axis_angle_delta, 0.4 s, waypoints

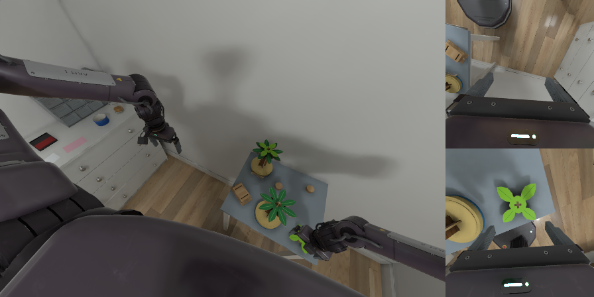R 291 -288 82, 0 0 -100, -49 -87 0, 106. L 427 388 318, 0 0 -100, 0 100 0, 110. Base. Camera 125 24 843, 57 19 -80, 32 -95 0

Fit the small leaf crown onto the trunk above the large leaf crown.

right position: 0.1 0.1 -5.0; rotation: 0.24 -0.37 -0.90 0.1
left position: 0.0 0.0 0.0
base: 0.0 0.0 0.0
